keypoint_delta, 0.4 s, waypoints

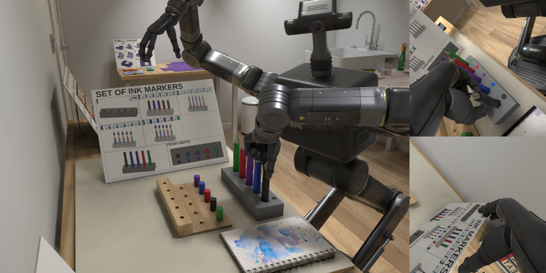R -139 164 1187, 0 100 0, -81 0 -58, 96, tips 15 -12 123, 21 106 124, 4 106 125, -13 107 122, -28 104 102. L 150 398 819, 1 100 -1, 7 -1 -100, 11, tips 15 -28 124, 15 -66 125, 6 -43 71, -10 -40 65, -22 -39 59. Base. Camera 536, -1 35 94, 100 2 0

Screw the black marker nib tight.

R501499500499500500499500500 L501500500522500512478500489t500500500i500501500m500500503r500500501l500500500 B500500500
